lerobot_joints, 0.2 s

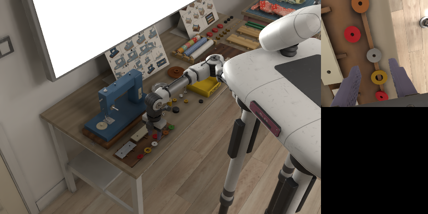R joints 9 86 -100 116 82 -84 -12, 530 325 75, 2 -2 -100, -87 -50 -1, 44. Torso joints 638. Base. Camera -520 745 1266, 69 -29 -66, -39 -92 0
{"j1.pos": 8.9, "j2.pos": 86.5, "j3.pos": -99.9, "j4.pos": 115.8, "j5.pos": 81.5, "j6.pos": -84.1, "j7.pos": -12.1, "grip.pos": 40, "t1.pos": 637.8, "forward.pos": 0.0, "left.pos": 0.0, "turn_left.pos": 0.0}

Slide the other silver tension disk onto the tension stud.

{"j1.pos": 8.9, "j2.pos": 86.4, "j3.pos": -99.9, "j4.pos": 115.7, "j5.pos": 81.5, "j6.pos": -84.0, "j7.pos": -12.4, "grip.pos": 40, "t1.pos": 637.8, "forward.pos": 0.0, "left.pos": 0.0, "turn_left.pos": 0.0}
